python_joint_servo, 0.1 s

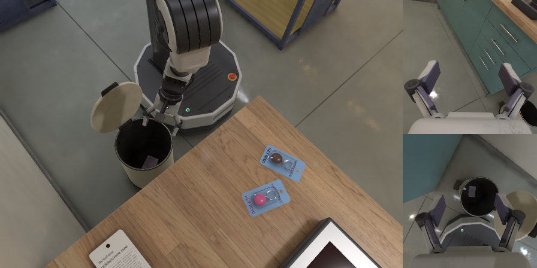R joints 96 23 122 -147 -46 6, 344 -431 704, 8 -42 -91, -83 -53 17, 82. L joints 125 45 117 112 -49 7, 580 316 962, 78 -53 -32, -46 -84 28, 96. Torso joints 679. Camera 710 -659 1593, -27 32 -91, 67 74 6
right.servo_j([1.676, 0.394, 2.121, -2.571, -0.801, 0.105])
right.gripper.move(0.082)
left.servo_j([2.184, 0.784, 2.049, 1.951, -0.858, 0.119])
left.gripper.move(0.096)
torso.move(0.679)

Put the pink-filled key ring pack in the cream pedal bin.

right.servo_j([1.855, 0.432, 2.203, -2.481, -0.776, -0.068])
right.gripper.move(0.083)
left.servo_j([2.185, 0.785, 2.050, 1.952, -0.857, 0.118])
